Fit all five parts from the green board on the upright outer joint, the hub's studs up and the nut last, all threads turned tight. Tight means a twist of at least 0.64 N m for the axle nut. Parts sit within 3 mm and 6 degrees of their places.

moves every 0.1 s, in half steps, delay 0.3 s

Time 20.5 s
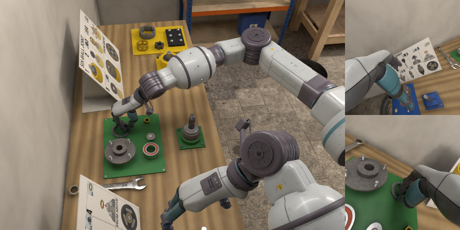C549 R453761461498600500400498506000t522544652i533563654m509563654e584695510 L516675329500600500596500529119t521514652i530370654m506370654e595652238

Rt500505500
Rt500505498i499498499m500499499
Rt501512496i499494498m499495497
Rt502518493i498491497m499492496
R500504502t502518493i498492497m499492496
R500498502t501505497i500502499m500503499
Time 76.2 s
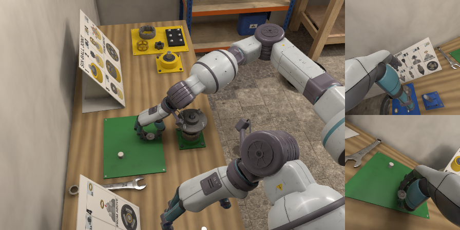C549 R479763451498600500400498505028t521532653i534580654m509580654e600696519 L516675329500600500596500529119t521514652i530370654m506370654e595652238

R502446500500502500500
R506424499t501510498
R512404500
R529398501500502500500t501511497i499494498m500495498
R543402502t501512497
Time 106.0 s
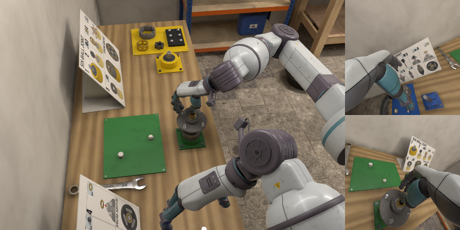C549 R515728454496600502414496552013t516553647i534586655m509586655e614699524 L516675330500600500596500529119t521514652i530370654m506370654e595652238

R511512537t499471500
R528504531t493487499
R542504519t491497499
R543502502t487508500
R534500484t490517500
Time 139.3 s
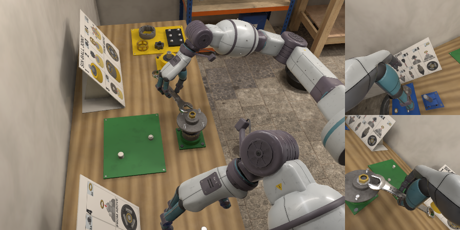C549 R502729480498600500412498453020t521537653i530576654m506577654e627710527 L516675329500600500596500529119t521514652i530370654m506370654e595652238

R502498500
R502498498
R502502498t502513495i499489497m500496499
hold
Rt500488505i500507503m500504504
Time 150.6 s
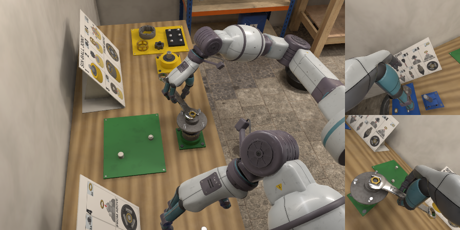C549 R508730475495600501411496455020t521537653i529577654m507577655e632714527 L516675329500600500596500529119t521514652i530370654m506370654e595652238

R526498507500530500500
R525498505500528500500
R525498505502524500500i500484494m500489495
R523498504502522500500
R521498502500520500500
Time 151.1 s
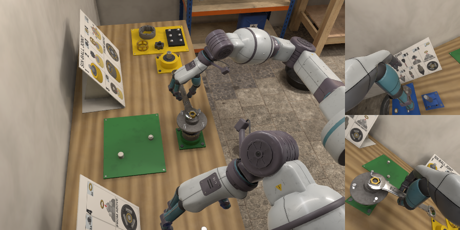C549 R515730477495600502402496483020t521538653i529577655m507578655e639717528 L516675329500600500596500529119t521514652i530370654m506370654e595652238

R519496503500516500500
R517496503502514498500
R516498501502512498500
R514498501500510498500
R514498501500510498500
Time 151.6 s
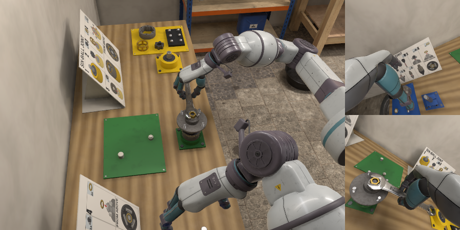C549 R519730478495600503400495501020t521539653i530578655m506580655e642719527 L516675329500600500596500529119t521514652i530370654m506370654e595652238

hold
hold
hold
R504498501500498500500
R502498502500496500500
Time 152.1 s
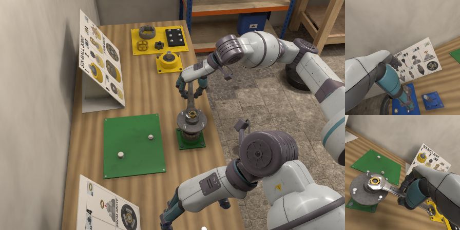C549 R521730478496600503400496508020t521539653i530578655m506580655e642719527 L516675329500600500596500529119t521514652i530370654m506370654e595652238

R500498500502496500500
R498498500502494500500
R496498501500494500500
R496498501500494498500
hold
hold
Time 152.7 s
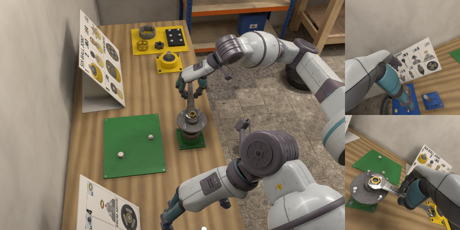C549 R521730478496600504400496504020t521539653i530578654m506579655e642719527 L516675329500600500596500529119t521514652i530370654m506370654e595652238

hold
hold
R498496511
R494496521
R491498528
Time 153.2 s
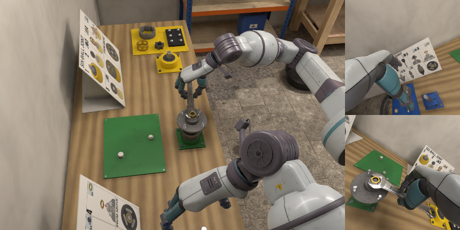C549 R520730478497600504400497502020t522538653i530578654m506578655e642719527 L516675329500600500596500529119t521514652i530370654m506370654e595652238

R489496528e507496503
R477476519500498502500
R464456503500494502500
R446458469500482500500
R433478443500472500500
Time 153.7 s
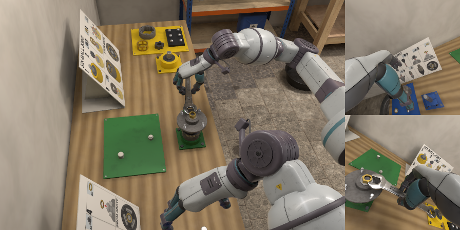C549 R518729484497600503400497501020t522538653i530578654m506578654e642719528 L516675329500600500596500529119t521514652i530370654m506370654e595652238

R430494432500466500500
R438504430500464502500
R447508433500462502500
R452510438500462502500
R454510439498464502500
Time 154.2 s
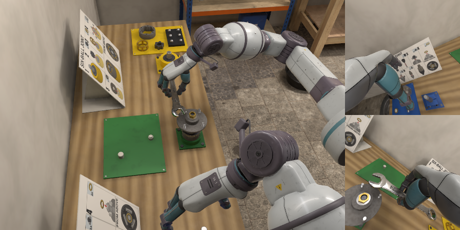C549 R502723473496600502402497479020t523538653i529578654m506577654e627710527 L516675329500600500596500529119t521514652i530370654m506370654e595652238

R457514441498464500500
R459516443500464500500
R459516445498462502500
R459516445498462502500
R462516446498464500500
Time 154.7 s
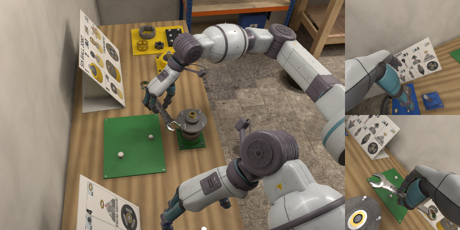C549 R489726456495600501415497447020t523538653i529578654m506577654e611699523 L516675329500600500596500529119t521514652i530370654m506370654e595652238

R462516446500464500500t501524492
R462520446500464502500
R461520444498464502500e432480462
R461520444498464500500
R461522444500464500500
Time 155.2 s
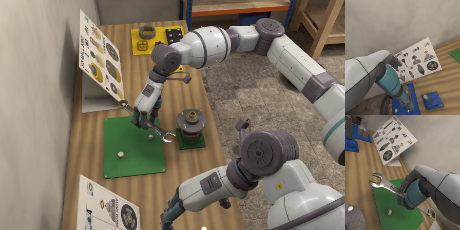C549 R478731441495600500439496421020t522538653i529578654m506577654e595689516 L516675329500600500596500529119t521514652i530370654m506370654e595652238

R461522442500464502500
R458524441500464502500
R458526439500464500500
R456530437500462500500
R455534435500464502500
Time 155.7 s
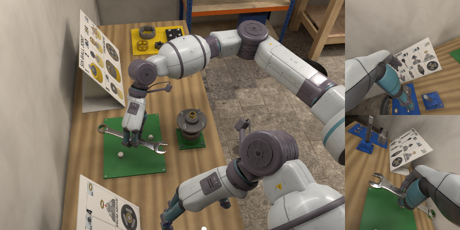C549 R468737427495600498466496406020t522538653i529578654m506577654e577683504 L516675329500600500596500529119t521514652i530370654m506370654e595651238

R458536437500468502500
R461534442500474500500
R469528455500480500500
R480522467500486502500
R488514480500492502500
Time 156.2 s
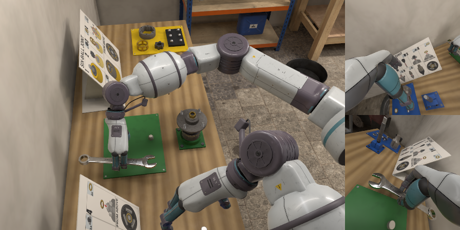C549 R456747408496600496502496400020t522538653i529578654m506577654e556684484 L516675329500600500596500529119t521514652i530370654m506370654e595651238

R492506487
R495502493
hold
R500500498
hold
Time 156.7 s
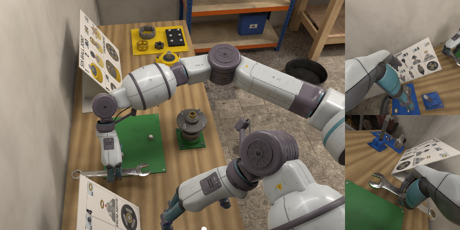C549 R451752401496600495511496401020t522538653i529578654m506577654e548687472 L516675329500600500596500529119t521514652i530370654m506370654e595651238

hold
hold
R494506491t500524492
R488518482500498500500
R483534475
R483542473
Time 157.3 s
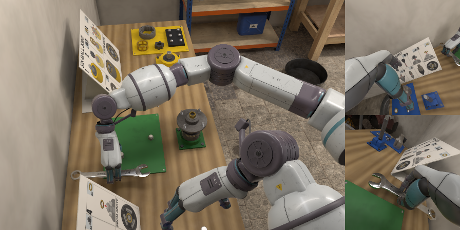C549 R451752401496600495511496401020t522538653i529578654m506577654e547687471 L516675329500600500596500529119t521514652i530370654m506370654e595651238

R488538482
R497528492
R500516500
R502512502
hold
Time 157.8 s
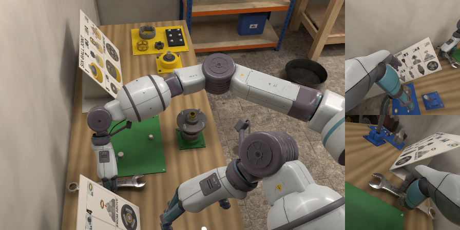C549 R447762395497600495512496401020t521538653i529578654m506577654e543691464 L516675329500600500596500529119t521514652i530370654m506370654e595651238

hold
R500498498
hold
R500500500t501518495i500488497m500492497
Rt500506499i500496499m500497499
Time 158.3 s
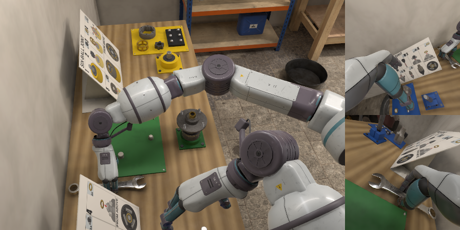C549 R447764395496600495512496401020t521538653i529578654m506577654e543692464 L516675329500600500596500529119t521514652i530370654m506370654e595651238

Rt500499500i500501500m500501500
hold
Rt500499500i500501500
Rm500501500
Rt500496500i500503500m500504500
Rt500492500i500507500m500507500
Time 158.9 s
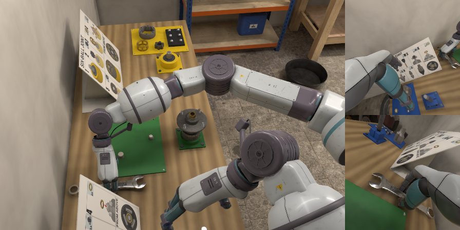C549 R447764395496600495512496401023t521536653i530579655m506579655e543692464 L516675329500600500596500529119t521514652i530370654m506370654e595651238

Rt500492500i500506500m500506500
Rt500493500
hold
hold
R500498500
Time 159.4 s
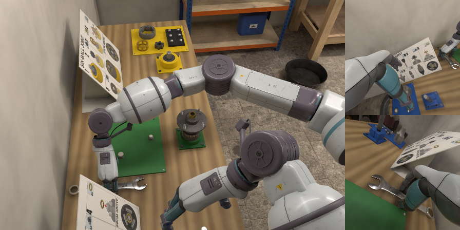C549 R447764395496600495512496401032t521532653i530584655m506584654e543692464 L516675329500600500596500529119t521514652i530370654m506370654e595651238

R500488500
R500472500t500498500i500503500m500503500
R500448500t500496500i500506500m500506500
R502426500i500507500m500507500
R509408502
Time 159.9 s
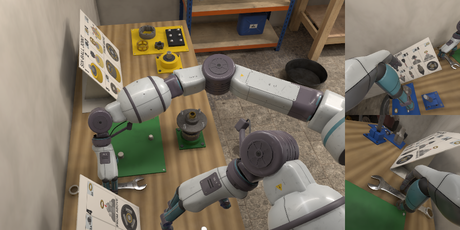C549 R447762395496600495512496401039t521527653i530586655m506586655e543692464 L516675329500600500596500529119t521514652i530370654m506370654e595651238

R515400505
R526400509
R537406512
R541420513
R539436511
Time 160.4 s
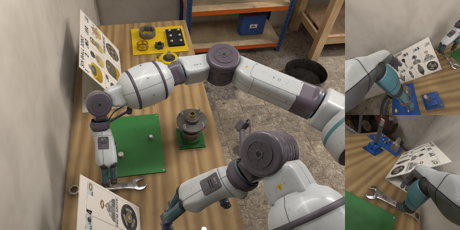C549 R449740396496600495512496401050t521523653i530593655m506593655e545683467 L516675329500600500596500529119t521514652i530370654m506370654e595651238

R528458509
R517476505
R507490503
hold
hold
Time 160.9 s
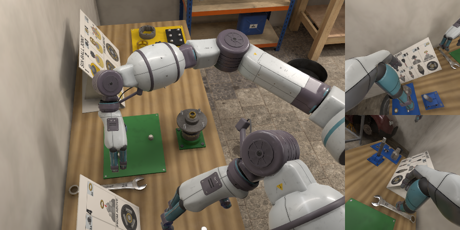C549 R459723399496600495511496401050t521523653i530593655m506593655e552675476 L517675329500600500596500529119t521514652i530370654m506370654e595651238

hold
hold
hold
hold
hold
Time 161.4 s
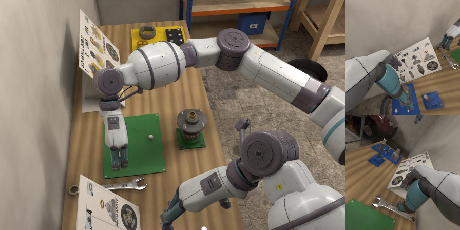C549 R459722399496600495512496401050t521523653i530593655m506593655e553674476 L516675329500600500596500529119t521514652i530370654m506370654e595651238

hold
hold
hold
hold
